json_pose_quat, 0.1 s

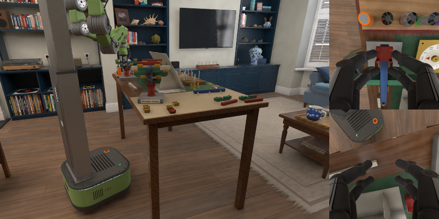R 362 98 970, 0 0 -100, 53 85 0, 43, tips 18 -29 147, 18 29 147, -18 30 146, -18 -29 146. L 522 387 1009, 0 0 -100, 94 -34 0, 26, tips 18 21 147, 18 -21 147, -18 -15 145, -18 15 145. Base. Camera -373 -1375 1158, 58 75 -33, 79 -62 -1
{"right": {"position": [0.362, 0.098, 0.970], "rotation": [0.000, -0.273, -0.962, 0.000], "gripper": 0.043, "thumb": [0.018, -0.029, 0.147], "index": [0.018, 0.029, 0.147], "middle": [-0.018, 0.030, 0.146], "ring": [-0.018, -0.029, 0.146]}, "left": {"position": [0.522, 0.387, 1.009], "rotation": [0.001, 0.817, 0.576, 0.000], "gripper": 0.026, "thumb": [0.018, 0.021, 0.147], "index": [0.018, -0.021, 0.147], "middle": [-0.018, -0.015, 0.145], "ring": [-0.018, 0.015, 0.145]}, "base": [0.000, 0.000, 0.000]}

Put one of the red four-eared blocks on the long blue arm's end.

{"right": {"rotation": [0.000, -0.274, -0.962, 0.000], "ring": [-0.018, -0.029, 0.147]}, "left": {"gripper": 0.012, "thumb": [0.018, 0.020, 0.146], "index": [0.018, -0.019, 0.146], "middle": [-0.018, -0.017, 0.146], "ring": [-0.018, 0.017, 0.146]}}
